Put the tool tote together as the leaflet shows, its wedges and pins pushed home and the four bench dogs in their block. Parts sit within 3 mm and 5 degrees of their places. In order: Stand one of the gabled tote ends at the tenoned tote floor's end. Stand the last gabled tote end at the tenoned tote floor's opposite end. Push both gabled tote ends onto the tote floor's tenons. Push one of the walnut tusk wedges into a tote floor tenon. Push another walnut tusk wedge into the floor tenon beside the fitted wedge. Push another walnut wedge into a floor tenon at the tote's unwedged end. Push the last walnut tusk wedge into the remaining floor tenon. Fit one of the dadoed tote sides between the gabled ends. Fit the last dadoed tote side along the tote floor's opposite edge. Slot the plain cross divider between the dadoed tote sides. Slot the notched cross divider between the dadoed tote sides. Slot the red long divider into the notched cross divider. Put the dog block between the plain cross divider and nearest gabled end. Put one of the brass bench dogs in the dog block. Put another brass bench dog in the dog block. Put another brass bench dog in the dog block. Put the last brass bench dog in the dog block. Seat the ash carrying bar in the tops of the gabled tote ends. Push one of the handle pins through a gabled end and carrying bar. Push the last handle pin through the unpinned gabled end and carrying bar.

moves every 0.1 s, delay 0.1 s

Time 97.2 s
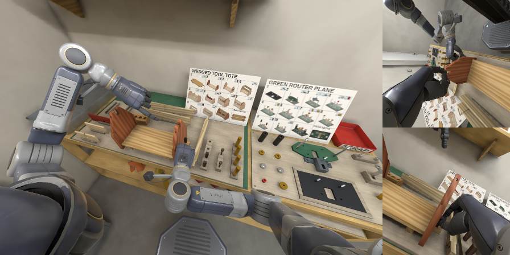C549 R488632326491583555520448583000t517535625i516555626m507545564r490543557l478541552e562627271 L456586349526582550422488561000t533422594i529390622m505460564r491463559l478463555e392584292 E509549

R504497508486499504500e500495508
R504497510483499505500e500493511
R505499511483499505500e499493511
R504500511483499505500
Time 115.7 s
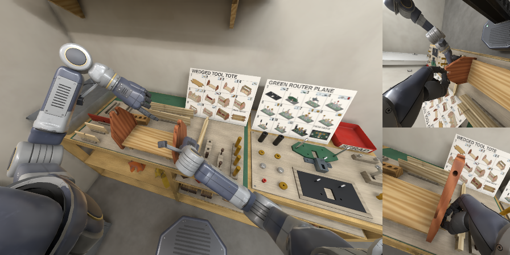C549 R489638332469593517533493594000t515536625i516557626m506544574r490540566l478539559e560629268 L456586349526582550422488561000t533422594i529390622m505460564r491463559l478463555e392584292 E509549

Rm500500497r500500497l501501497
Rt502517494i504481493m500500497r500500497
Ri503482493m500500497r500500497l500500498
Rm500500497r500500497l500500498
hold
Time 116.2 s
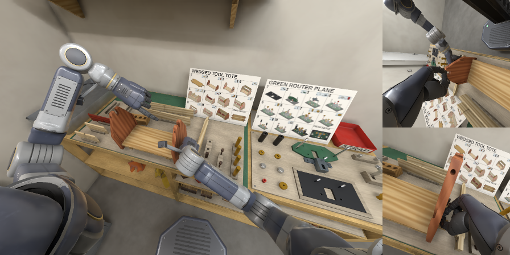C549 R489638332469593517533493594000t517536624i522555626m506544569r490540561l479540556e560629268 L456586349526582550422488561000t533422594i529390622m505460564r491463559l478463555e392584291 E509549

Rt503518494m500500497r500500497l500501498
Rt505524490i505477489m500500497l500501498
R501501498t505528488i505473486m500500497r500501498l500501498
R501502498m500500497l500501498
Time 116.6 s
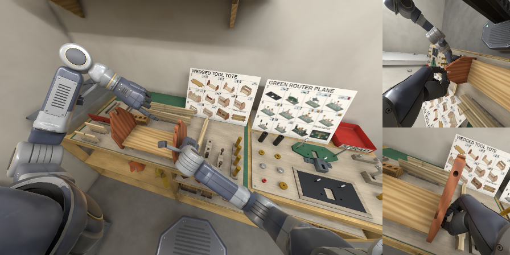C549 R489638332469593518533493594000t514536624i516555626m506544566r490540558l479541553e560629268 L456586349526582550421488561000t533422594i529390622m505460564r491463559l478463555e393584291 E509549

R501502499t505528487m500501498r499501499
R501503499i505473486r499501499
Rt505528488
hold
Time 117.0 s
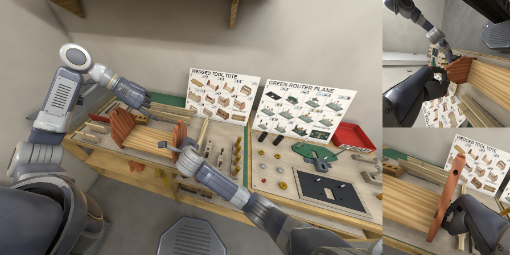C549 R489638332468593518533493594000t515536624i517555626m506545563r490541557l478542551e560629267 L456586349526582550422488561000t533422594i529390622m505460564r491463559l478463555e392585292 E509549

Rr500501499
hold
hold
Lt499502503i499501500
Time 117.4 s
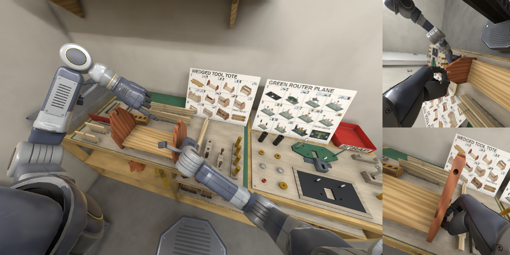C549 R489639332468593518533493594000t514536624i516555626m506545563r490542556l478542551e560629267 L456586350526582550421488561000t533422594i529390622m505460564r491463559l478463555e393585292 E509549

Lt498515516i496501501m500499501
Lt493545531i491502502m500499505r500499503l500499500
Lt489571528i489504502m501498507l500499502
Lt486572513m501499506r500498506
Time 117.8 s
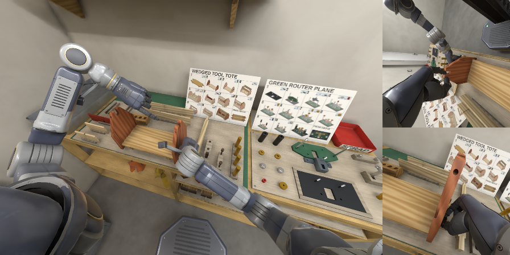C549 R489639332468593518533493594000t514536624i516555626m506545563r490542556l478542551e560629267 L456586350526582550422488561000t531437611i524390622m505459566r491463559l478463555e393585292 E509549

Lt488550500i495503501m501498505l501499504
Lt492526495m500498504r499498504
hold
Lt499503499
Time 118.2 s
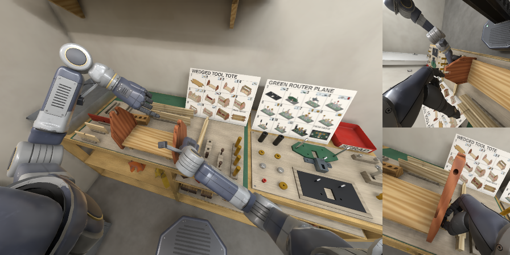C549 R489639332468593518533493594000t514536624i516555626m506545563r490542556l478542551e560629267 L456586349526582550422488561068t516509624i516394624m506457573r490461565l479462559e392584292 E509549

Rt503515495i503486494
Rt499500500i500499500
Rt500498500i500501500
Rt500497500i499502500
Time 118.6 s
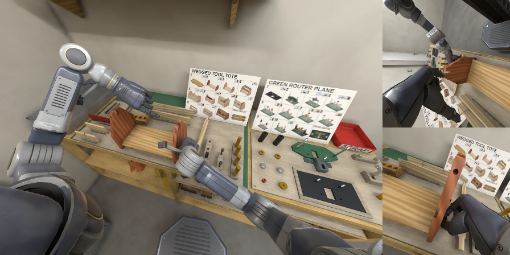C549 R489639332468593518533493594000t515536624i517556626m506545563r490542556l478542551e560629267 L456586350526582550422488561071t515512623i515395624m506456574r490460566l479461559e392584292 E509549

Rt500497499i499503499
Rt500493500i498509499m500500502r500499502l500499501
Rm500501504r500497503l501497503
Rt500497500i499506500m500500505r500498506l500498505
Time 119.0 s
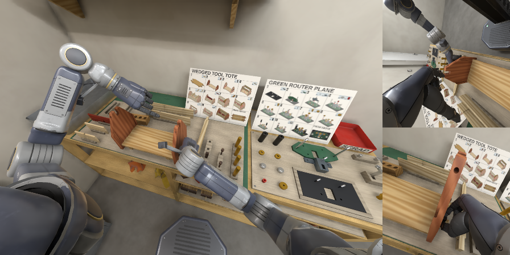C549 R489639332469593517533493594006t514531624i516560625m506545563r490542556l478542551e560629267 L456586349526582550422488561071t515512623i515395624m506456574r490460566l479461559e392584291 E509549

Rt501500500m500497506l500499503
R501499499m500497505r500500503l500500502
R503493498m500500505r500500502l501500502 L507499497499499502500t500492501i500508501
R507482497r500500502 L519497493498498505500t500489501i500512501
